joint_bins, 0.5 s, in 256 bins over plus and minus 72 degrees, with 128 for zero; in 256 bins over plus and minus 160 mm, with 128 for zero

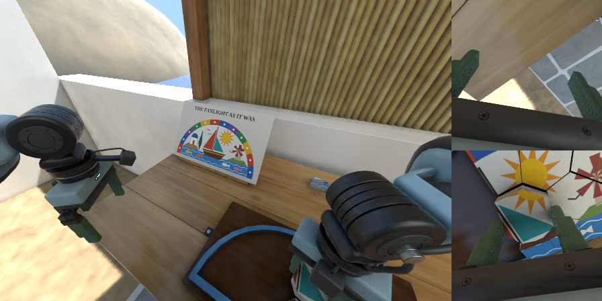R joints 151 41 -111 138 -76 73 132, 341 -149 67, 0 0 -100, -64 -76 0, 58. L joints 148 64 -104 122 104 -92 -20, 427 298 111, 0 0 -100, -97 -22 0, 110. Torso joints 324. Base. Camera 229 6 424, 83 6 -55, 7 -100 0

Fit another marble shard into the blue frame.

125 128 126 128 124 127 129 79 128 128 128 128 128 128 128 255 128 128 128 128
